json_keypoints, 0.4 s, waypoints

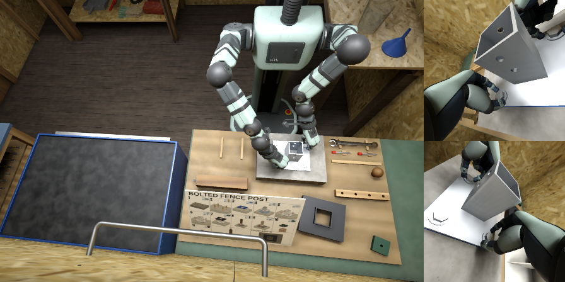R 551 6 91, 0 -1 -100, 36 93 -1, 13, tips 15 22 105, 12 58 106, 5 36 61, -9 34 55. L 457 126 91, -1 -1 -100, -82 -57 1, 8, tips 11 -25 104, 13 -55 105, 6 -36 58, -8 -34 52. Base. Camera 889 -161 1136, -38 -12 -92, -10 99 -9
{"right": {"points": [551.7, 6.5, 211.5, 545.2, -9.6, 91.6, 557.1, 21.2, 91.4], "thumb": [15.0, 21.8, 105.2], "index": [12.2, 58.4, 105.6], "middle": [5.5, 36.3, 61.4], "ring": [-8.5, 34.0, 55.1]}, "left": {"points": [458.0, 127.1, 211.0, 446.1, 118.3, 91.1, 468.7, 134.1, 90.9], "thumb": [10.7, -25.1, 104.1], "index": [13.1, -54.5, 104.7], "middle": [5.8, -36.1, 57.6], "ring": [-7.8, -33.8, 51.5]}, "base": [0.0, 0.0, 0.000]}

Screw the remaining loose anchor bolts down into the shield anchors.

{"right": {"points": [552.3, 5.6, 210.9, 550.4, -4.8, 90.9, 553.9, 14.9, 90.8], "thumb": [13.8, 36.1, 101.9], "index": [14.6, 45.9, 102.9], "middle": [5.5, 36.3, 60.9], "ring": [-8.5, 34.0, 53.1]}, "left": {"points": [458.0, 125.6, 210.8, 451.3, 118.0, 90.9, 464.9, 132.6, 90.8], "thumb": [14.9, -43.6, 98.5], "index": [15.1, -39.5, 99.7], "middle": [5.8, -37.1, 56.6], "ring": [-8.8, -34.7, 50.5]}, "base": [0.0, -0.1, 0.000]}
